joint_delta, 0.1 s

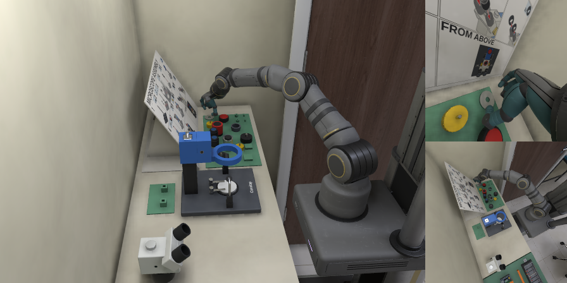R joints 69 56 25 56 -35 36 22, 421 -529 846, 0 0 -100, 49 -87 0, 31, tips 13 9 91, 13 69 91, 5 36 62. Torso joints 463. Base. Camera 468 766 1597, -4 -82 -57, -100 6 -2

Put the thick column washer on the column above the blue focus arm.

R499501496505498490504500t499501500i500499500m500500500
